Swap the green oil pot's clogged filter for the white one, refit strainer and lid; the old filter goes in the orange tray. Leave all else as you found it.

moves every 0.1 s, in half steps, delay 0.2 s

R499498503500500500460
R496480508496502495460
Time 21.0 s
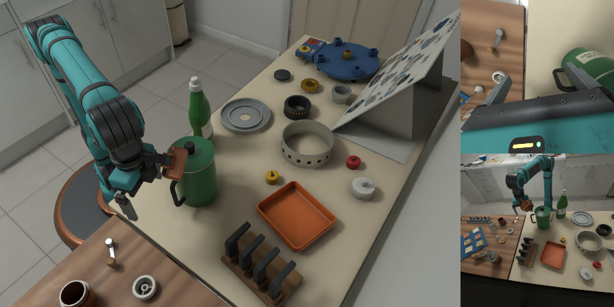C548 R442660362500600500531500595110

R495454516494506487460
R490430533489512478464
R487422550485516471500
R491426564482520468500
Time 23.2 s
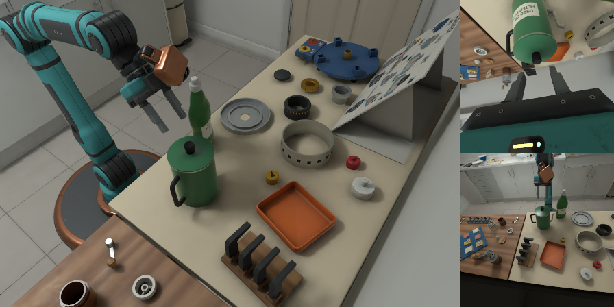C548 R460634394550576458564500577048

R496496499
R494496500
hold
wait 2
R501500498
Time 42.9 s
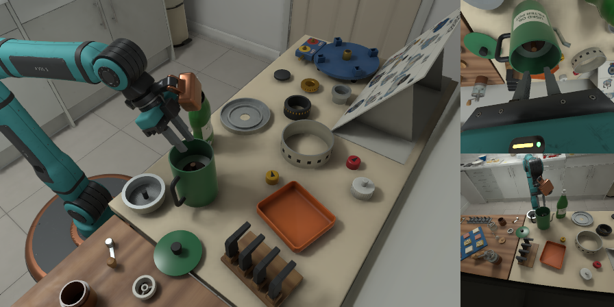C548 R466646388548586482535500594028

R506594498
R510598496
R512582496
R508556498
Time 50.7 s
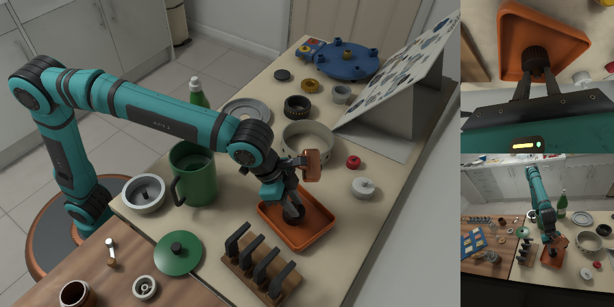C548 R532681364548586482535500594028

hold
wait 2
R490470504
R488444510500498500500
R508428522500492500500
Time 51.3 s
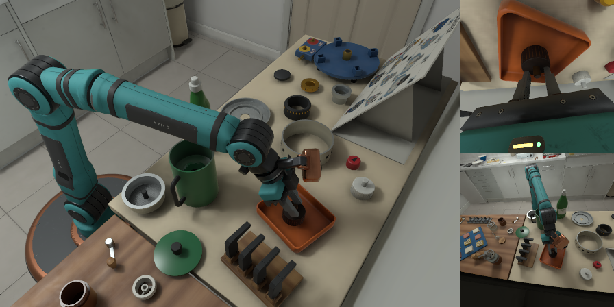C548 R532681364548586482535500594028

R543436533500484500500
R582454541500474500500
R607470546500466500500
R620480548500460500500
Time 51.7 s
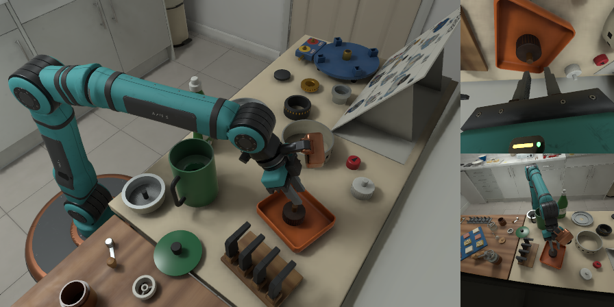C548 R537670369550586486528500596028

R626488549500458500500
R626492550500460500500
R623494548500462498500
R607496541501470498500
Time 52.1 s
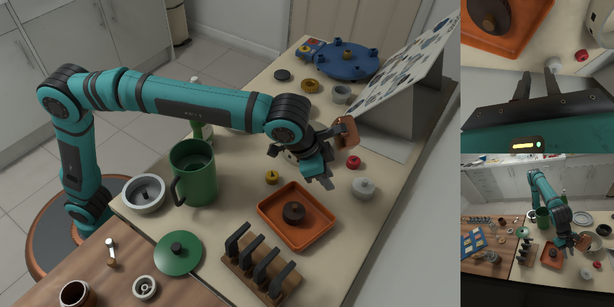C548 R555667375551586496508500600028

R585498531501478498500
R550498520
hold
R505496504
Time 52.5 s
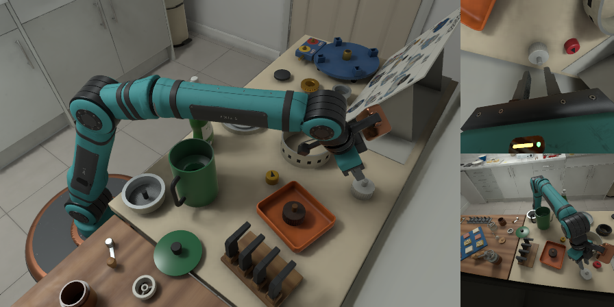C548 R572667382551586504491500600028

hold
hold
hold
hold
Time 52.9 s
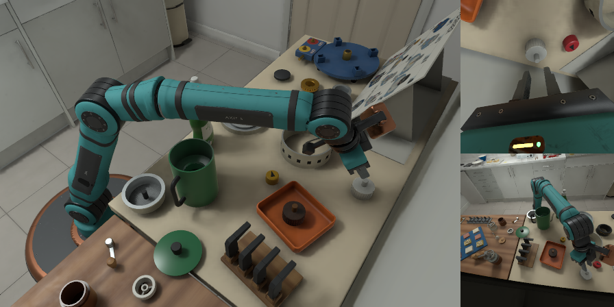C548 R574667383551586505490500600028

R514518502
R529542504500498500500
R537564506
R533570504
R518554504
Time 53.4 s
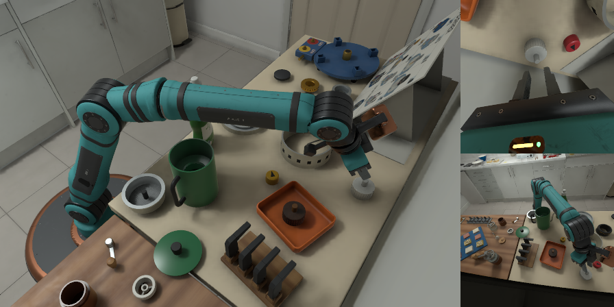C548 R576670383551586505490500600028

R510540502
R504520502
hold
hold
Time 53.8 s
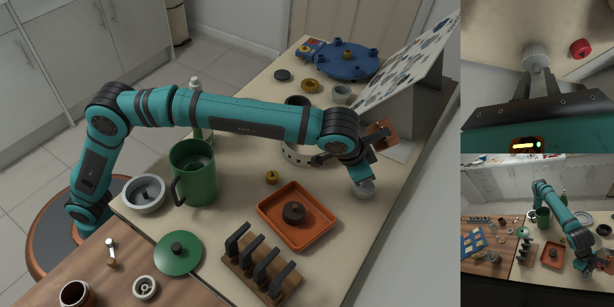C548 R581681384551586505489500599028

hold
R498498499500500500482
hold
hold
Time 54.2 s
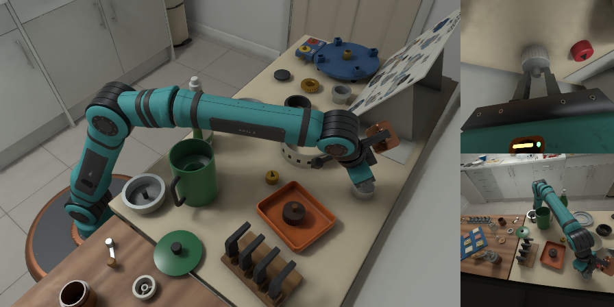C548 R581682384551586505489500599028

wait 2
R497498501501500498497
R497498501501500498497
R497498501500500500505
hold
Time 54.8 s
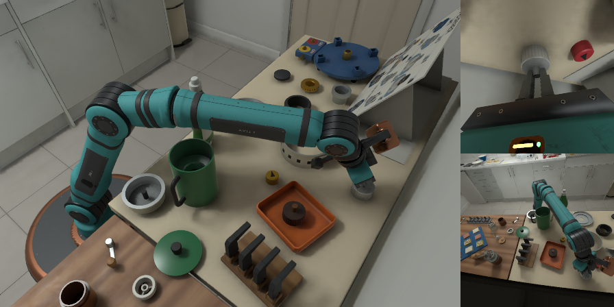C548 R581682384551586506489500599013

hold
hold
hold
hold
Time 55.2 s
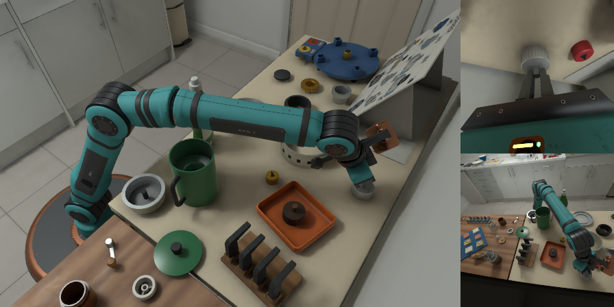C548 R581682384551586505489500599012

R487470500
R471440500500502500500
R440414501501504498500
R413408502501506498500
R394410502500506500500
R383416502500508500500
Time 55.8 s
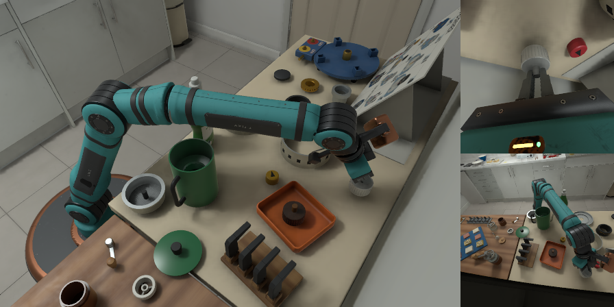C548 R577675384551586505490500600012

R381424502499510502500
R377428502500512500500
R376430503500514500500
R372432504500514500500
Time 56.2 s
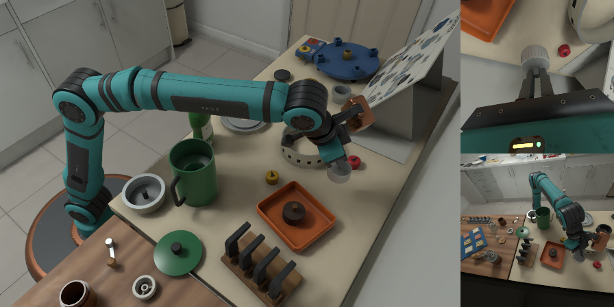C548 R559661384552586503495500600012

R371436504499516502500
R372438505499516502500
R370442505499518502500
R370444504500518500500
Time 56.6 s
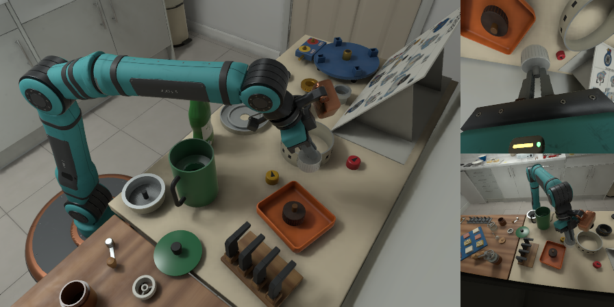C548 R536649384552586498504500600012

R367448504500518500500
R365452505500520500500
R364456506500520500500
R363460506500520502500
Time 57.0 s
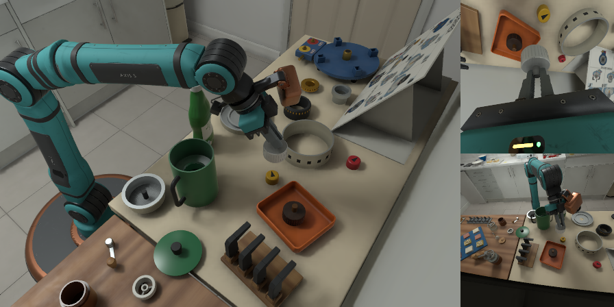C548 R515640385551585493514500599012

R362466506500518502500
R360474507500518502500
R361488509500516500500
R365504509500516500500
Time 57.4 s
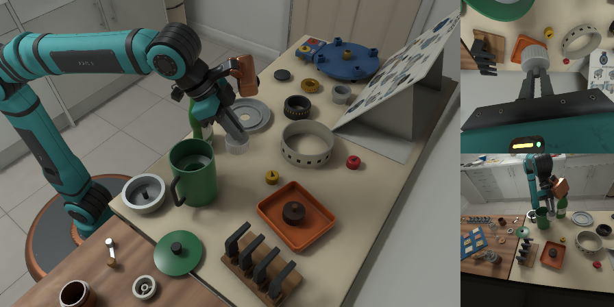C548 R492634386550586487525500597012

R392528507500512500500
R426544504500510502500
R462540502
R484524502
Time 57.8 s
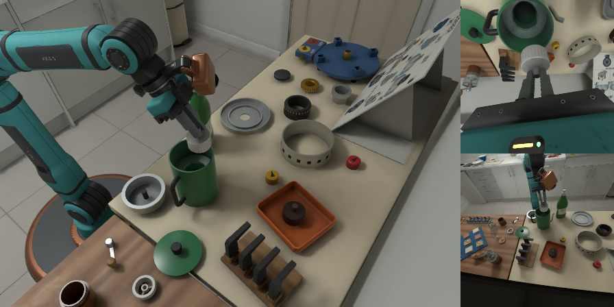C548 R473635387549585483532499595012

hold
hold
hold
R498496500
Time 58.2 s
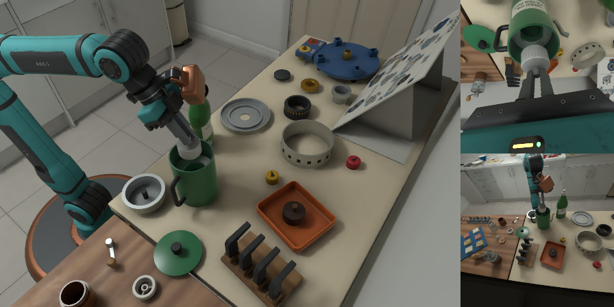C548 R469640387548586482535500594012

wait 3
R498526502
R498558502
R500588502
R498598502
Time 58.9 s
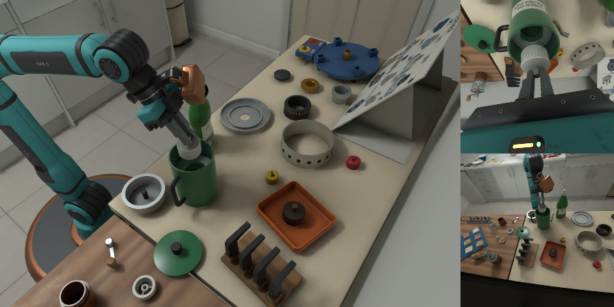C548 R469641387548586482535500594012

R498584500
R496562500
R498542500
R498534502
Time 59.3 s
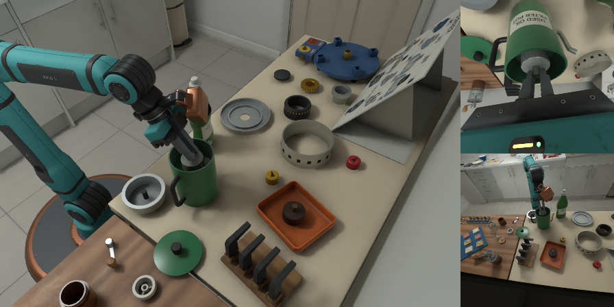C548 R469657387548586482535500594012

R498528502
R498528500
R498530500
R498528500
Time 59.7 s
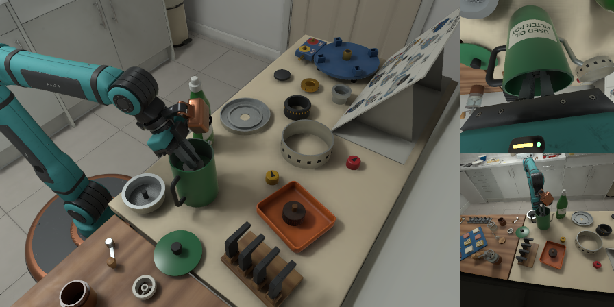C548 R469662387548586482535500594012

R498520500
hold
hold
hold
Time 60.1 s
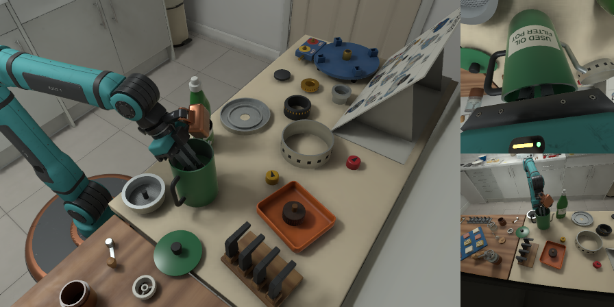C548 R469666387548586482535500594012

R500504500
R500498500
R500496500
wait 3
R498496500498500498515
hold
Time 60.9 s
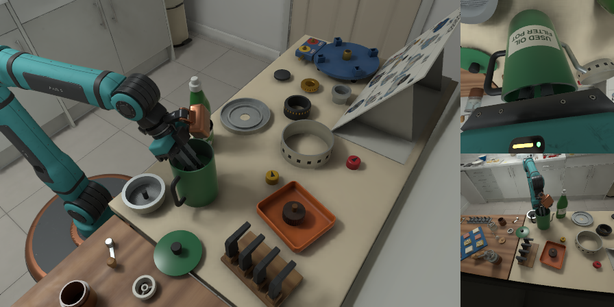C548 R469666387548586482535500594012

hold
R498498502500500500500
hold
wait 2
R488470504
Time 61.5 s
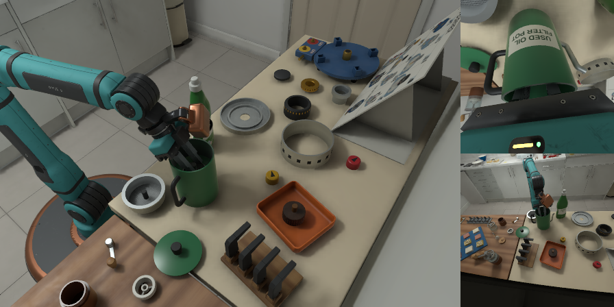C548 R469666387548586482535500594027

R476440507
R460410513
R444398515
R422414518500502498500
R404442516498504498500
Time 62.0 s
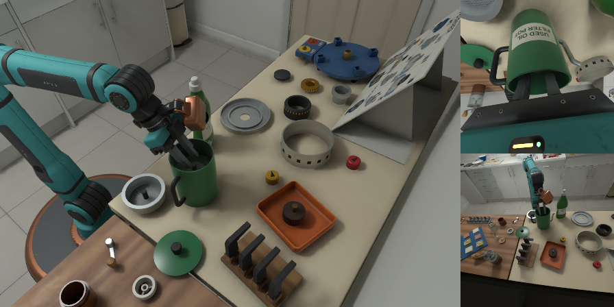C548 R466659388548586482535500594027

R394490510498506496500
R392530503496508494500
R398564493496512490500
R405582487494514488500
